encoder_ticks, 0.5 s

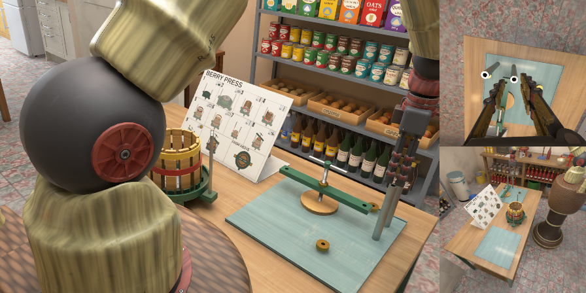R joints 17 44 20 69 0 47 -112, 716 -203 220, 1 0 -100, -100 -8 -1, 36. Torso joints 396. Base. Camera -144 -268 678, 72 50 -48, 59 -81 4
2238,2544,2279,2829,2053,2581,777,36,396,0,0,2048

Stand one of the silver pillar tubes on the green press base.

2238,2572,2289,2817,2053,2554,776,36,396,0,0,2048
